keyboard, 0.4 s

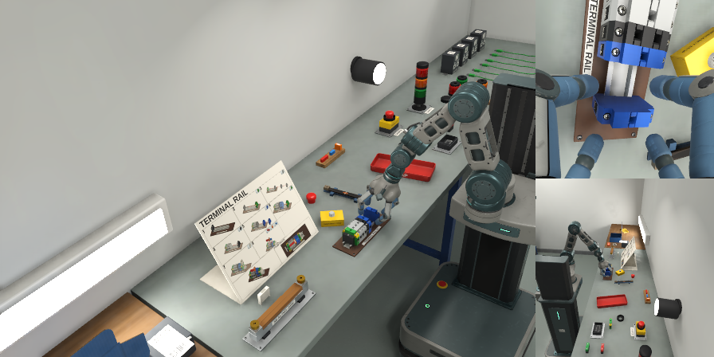R 276 1158 1447, -34 94 10, -24 -18 95, 76, tips 0 -48 157, 47 0 157, 0 47 157, -47 0 157. Base. Camera 2015, -5 56 83, 100 9 0

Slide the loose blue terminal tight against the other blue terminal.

> a8 r8 s7 k10 q24 j3 x1 ring 1 0 0
